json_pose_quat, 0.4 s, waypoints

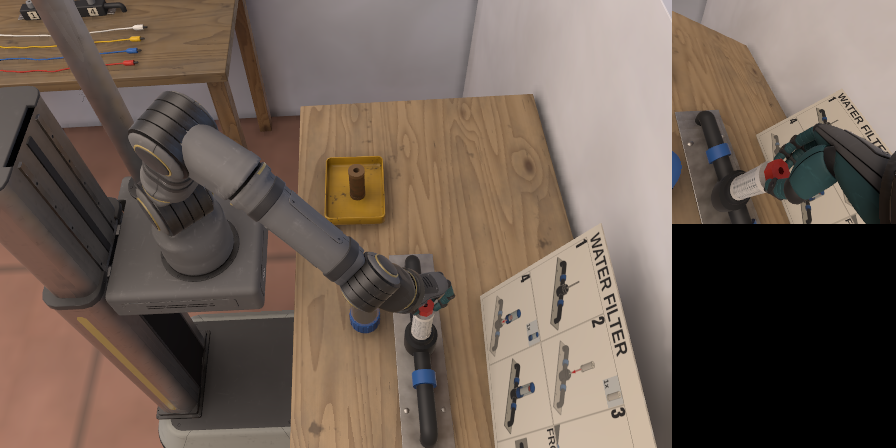R 464 -167 178, -1 -1 -100, 92 39 -1, 20, tips 12 22 105, 18 55 105, 3 54 106. Base. Camera 364 -583 1053, -4 55 -83, 100 -2 -6
{"arm": {"position": [0.464, -0.167, 0.178], "rotation": [0.001, -0.550, -0.835, 0.004], "gripper": 0.020, "thumb": [0.012, 0.022, 0.105], "index": [0.018, 0.055, 0.105], "middle": [0.003, 0.054, 0.106]}, "base": [0.000, 0.000, 0.000]}

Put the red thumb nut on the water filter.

{"arm": {"position": [0.463, -0.167, 0.177], "rotation": [-0.002, -0.800, -0.600, 0.002], "gripper": 0.005, "thumb": [0.016, 0.044, 0.097], "index": [0.017, 0.040, 0.100], "middle": [0.004, 0.045, 0.102]}}
